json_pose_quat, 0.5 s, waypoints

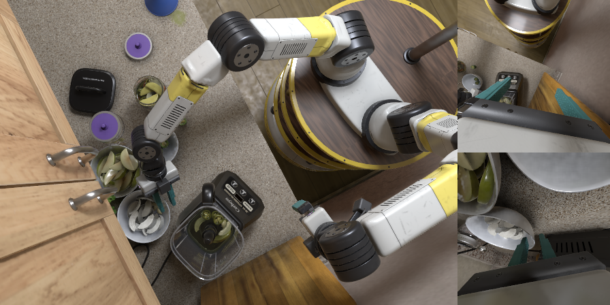R 782 -89 62, 31 59 -74, -95 11 -31, 28. L 495 154 409, 0 0 -100, 0 100 0, 110. Camera 576 -64 1331, -3 -3 -100, -80 60 1
{"right": {"position": [0.782, -0.089, 0.062], "rotation": [0.342, -0.657, 0.663, 0.108], "gripper": 0.028}, "left": {"position": [0.495, 0.154, 0.409], "rotation": [0.001, 0.000, -1.000, 0.000], "gripper": 0.110}}

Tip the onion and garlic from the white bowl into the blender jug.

{"right": {"position": [0.785, -0.088, 0.052], "rotation": [0.342, -0.658, 0.663, 0.106]}}
